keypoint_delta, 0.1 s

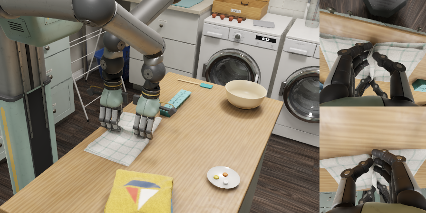R -8 679 992, -6 100 -3, -35 -5 -94, 0, tips 0 -7 143, 23 7 145, 0 11 147, -23 7 145. L -122 679 1033, 2 100 -6, 35 5 94, 3, tips 0 8 142, 23 -10 145, 0 -13 146, -23 -10 145. Base. Camera 708, 3 50 87, 100 -6 0

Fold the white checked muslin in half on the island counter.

R503491502t500505498i500499500m500494498r500500500 L502491501499499496502500504t500498499i500501500m500505499r500501500 B500500500
